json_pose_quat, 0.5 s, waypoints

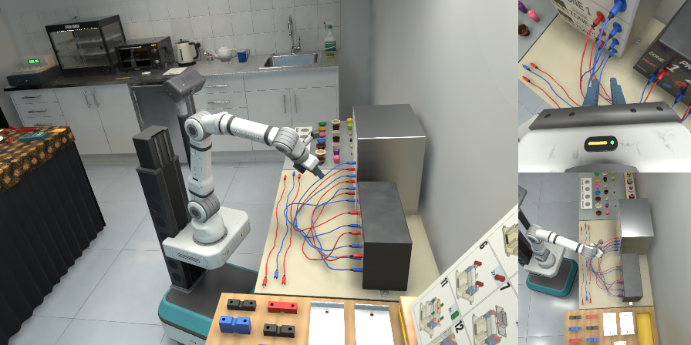R 575 71 206, 30 50 -81, 86 -52 0, 21. Base. Camera 998 -1059 909, -45 75 -49, 88 46 -11
{"arm": {"position": [0.575, 0.071, 0.206], "rotation": [0.152, -0.829, -0.467, -0.266], "gripper": 0.021}, "base": [0.000, 0.000, 0.000]}

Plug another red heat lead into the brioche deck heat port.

{"arm": {"position": [0.488, 0.188, 0.179], "rotation": [0.198, -0.731, -0.611, -0.230]}}
